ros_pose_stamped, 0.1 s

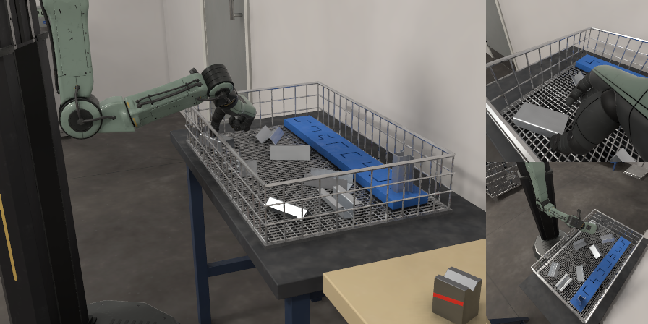R 346 309 80, -39 34 -86, 65 76 0, 41, tips 20 15 149, 20 97 150, 8 52 89, -13 48 79. Base. Camera 709 -1371 644, -17 92 -36, 98 17 -4
pose: {position: {x: 0.3462, y: 0.3086, z: 0.0800}, orientation: {x: -0.335, y: -0.903, z: -0.095, w: 0.252}}
gripper: {position: 0.0412}
thumb: {thumb_x: 0.0196, thumb_y: 0.0145, thumb_z: 0.1488}
index: {index_x: 0.0200, index_y: 0.0973, index_z: 0.1504}
middle: {middle_x: 0.0083, middle_y: 0.0524, middle_z: 0.0890}
ring: {ring_x: -0.0134, ring_y: 0.0485, ring_z: 0.0794}
base: {forward: 0.0000, left: 0.0000, turn_left: 0.000}

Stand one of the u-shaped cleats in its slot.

pose: {position: {x: 0.3464, y: 0.3091, z: 0.0769}, orientation: {x: -0.335, y: -0.903, z: -0.095, w: 0.252}}
gripper: {position: 0.0411}
thumb: {thumb_x: 0.0196, thumb_y: 0.0144, thumb_z: 0.1488}
index: {index_x: 0.0201, index_y: 0.0974, index_z: 0.1505}
middle: {middle_x: 0.0083, middle_y: 0.0527, middle_z: 0.0887}
ring: {ring_x: -0.0134, ring_y: 0.0485, ring_z: 0.0795}
base: {forward: 0.0002, left: 0.0000, turn_left: 0.000}
